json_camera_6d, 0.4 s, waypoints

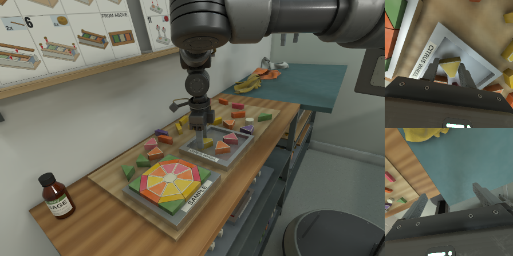R 497 -442 1026, 10 88 47, 77 -37 52, 110. L 35 44 701, 9 87 48, 26 -48 84, 46. Base. Camera 420, -10 -88 -47
{"right": {"position": [0.497, -0.442, 1.026], "rotation": [-0.629, -0.315, 0.710, 0.771, -0.365, 0.522], "gripper": 0.110}, "left": {"position": [0.035, 0.044, 0.701], "rotation": [-0.961, -0.049, 0.273, 0.262, -0.483, 0.836], "gripper": 0.046}, "base": [0.000, 0.000, 0.000]}

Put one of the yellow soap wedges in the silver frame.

{"right": {"position": [0.497, -0.442, 1.026], "rotation": [-0.630, -0.315, 0.710, 0.771, -0.365, 0.522], "gripper": 0.110}, "left": {"position": [0.035, 0.042, 0.700], "rotation": [-0.961, -0.049, 0.273, 0.262, -0.483, 0.836], "gripper": 0.061}, "base": [0.000, 0.000, 0.000]}
